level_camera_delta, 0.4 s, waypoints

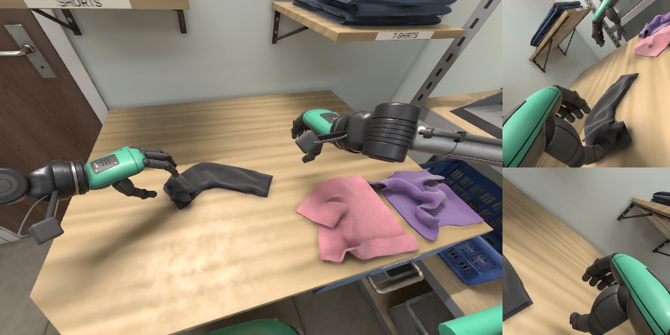R 134 299 354, -7 95 30, -23 -31 92, 52, tips 15 13 124, 21 80 125, 4 80 125, -13 80 122, -28 83 110. L -190 353 273, 36 88 31, -67 48 -57, 51, tips 15 -14 124, 21 -80 125, 4 -80 125, -13 -80 121, -28 -83 109. Base. Head -12 36. Camera 1232, 3 73 68, 100 -4 0

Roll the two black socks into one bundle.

R500500500500500500499i500500500m500499500r500500500l500499500 L518530515500497500502t500501500i500499500m500499500r500499500l500499500 B500500500
